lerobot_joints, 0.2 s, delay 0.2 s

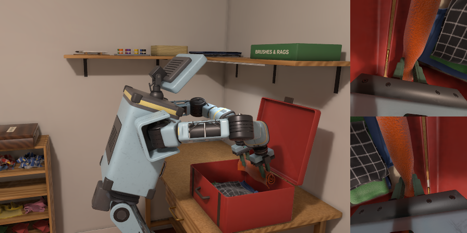R joints 125 39 -120 95 -94 58 -37, 579 -230 184, 31 2 -95, 95 8 31, 21. L joints 115 -3 -108 69 85 -71 -10, 566 -60 181, 30 2 -95, -95 -8 -30, 22. Torso joints 465. Base. Camera -246 -1461 767, 27 94 -21, 96 -27 2
{"right_j1.pos": 124.8, "right_j2.pos": 38.9, "right_j3.pos": -120.1, "right_j4.pos": 95.3, "right_j5.pos": -94.3, "right_j6.pos": 58.2, "right_j7.pos": -36.5, "right_grip.pos": 19, "left_j1.pos": 115.2, "left_j2.pos": -2.9, "left_j3.pos": -107.9, "left_j4.pos": 69.5, "left_j5.pos": 84.8, "left_j6.pos": -70.9, "left_j7.pos": -10.1, "left_grip.pos": 20, "t1.pos": 465.3, "forward.pos": 0.0, "left.pos": 0.0, "turn_left.pos": 0.0}

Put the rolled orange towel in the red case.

{"right_j1.pos": 120.7, "right_j2.pos": 37.6, "right_j3.pos": -121.8, "right_j4.pos": 93.4, "right_j5.pos": -97.8, "right_j6.pos": 54.2, "right_j7.pos": -34.8, "right_grip.pos": 16, "left_j1.pos": 111.6, "left_j2.pos": -4.1, "left_j3.pos": -110.9, "left_j4.pos": 67.3, "left_j5.pos": 82.6, "left_j6.pos": -67.5, "left_j7.pos": -9.5, "left_grip.pos": 16, "t1.pos": 466.0, "forward.pos": -0.1, "left.pos": 0.1, "turn_left.pos": 0.0}
